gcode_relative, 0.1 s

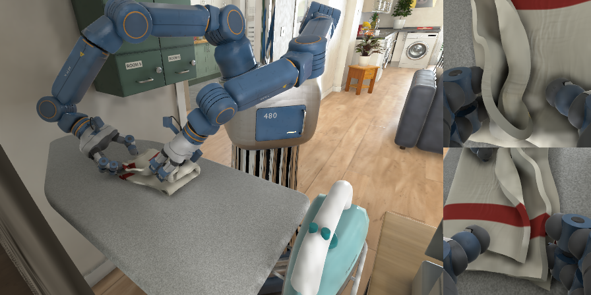R 335 -519 928, 33 73 -60, 77 -58 -28, 43, tips 0 -34 116, 15 31 118, -15 32 118. L 405 -387 924, -21 -58 -79, -80 56 -20, 45, tips 0 35 116, 15 -32 117, -15 -34 118. Camera 958 -319 1254, -88 11 -46, 15 99 -4

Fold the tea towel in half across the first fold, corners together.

T1 G91 G1 X0.0 Y0.0 Z0.0 A0.0 B0.0 C0.0 S46.1
T1 M100 (middle) 0.0 -1.1 0.2
T2 G91 G1 X0.0 Y0.0 Z0.0 A0.0 B0.0 C0.0 S45.7
